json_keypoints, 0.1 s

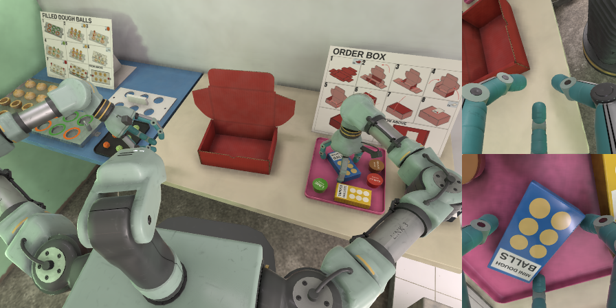R 556 -327 823, 0 0 -100, -48 88 0, 101, tips 0 -58 147, 51 29 147, -50 29 147. L 444 237 974, 7 -66 -75, -100 -4 -5, 34, tips 0 25 147, 22 -12 146, -22 -12 146. Base. Camera -82 -161 1593, 62 19 -76, 20 -98 -8
{"right": {"points": [556.1, -326.5, 942.7, 585.3, -379.5, 822.8, 527.3, -273.8, 822.6], "thumb": [0.0, -58.4, 146.7], "index": [50.7, 29.1, 146.9], "middle": [-50.2, 29.0, 146.9]}, "left": {"points": [435.7, 315.9, 1063.8, 416.9, 236.1, 972.2, 470.7, 238.4, 975.0], "thumb": [0.0, 25.1, 146.9], "index": [21.5, -12.4, 146.4], "middle": [-21.5, -12.4, 146.4]}, "base": [0.0, 0.0, 0.000]}

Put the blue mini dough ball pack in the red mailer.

{"right": {"points": [556.1, -326.5, 942.6, 582.9, -375.3, 822.7, 529.5, -278.0, 822.6], "thumb": [0.0, -53.0, 146.7], "index": [47.2, 27.1, 146.9], "middle": [-46.8, 27.0, 146.9]}, "left": {"points": [436.0, 315.8, 1063.7, 416.9, 236.0, 972.0, 471.1, 238.3, 974.8], "thumb": [0.0, 25.3, 146.9], "index": [22.1, -12.3, 146.8], "middle": [-22.1, -12.2, 146.8]}, "base": [0.0, -0.1, 0.000]}
